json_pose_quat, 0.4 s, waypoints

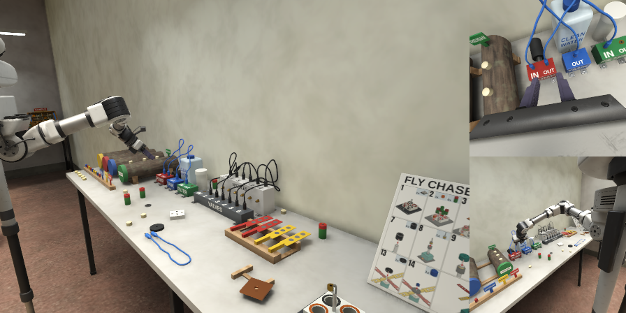R 729 361 167, 65 15 -74, 23 -97 0, 34. Base. Camera 597 -1282 504, 34 91 -22, 93 -36 -4
{"arm": {"position": [0.729, 0.361, 0.167], "rotation": [0.040, -0.928, -0.106, -0.356], "gripper": 0.034}, "base": [0.000, 0.000, 0.000]}

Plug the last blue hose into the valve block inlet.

{"arm": {"position": [0.685, 0.314, 0.241], "rotation": [0.003, -0.966, -0.013, -0.260]}}
